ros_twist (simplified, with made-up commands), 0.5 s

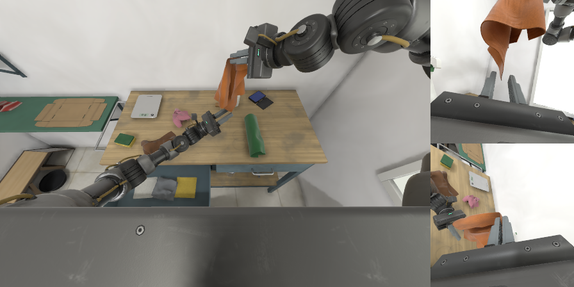R 561 -60 1335, 66 59 -47, 57 1 82, 4. L 573 -61 1091, 31 -83 46, -94 -35 0, 27. Base. Head 0 59. Camera 118 0 1573, 52 0 -86, 0 -100 0

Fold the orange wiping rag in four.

right_twist: {linear: {x: 0.000, y: 0.000, z: 0.000}, angular: {x: 0.00, y: 0.00, z: 0.00}}
right_gripper: {position: 0.006}
left_twist: {linear: {x: 0.011, y: -0.029, z: 0.016}, angular: {x: 0.00, y: 0.00, z: 0.00}}
left_gripper: {position: 0.027}
cmd_vel: {linear: {x: 0.000, y: 0.000}, angular: {z: 0.000}}
head: {pan: 0.00, tilt: 0.00}
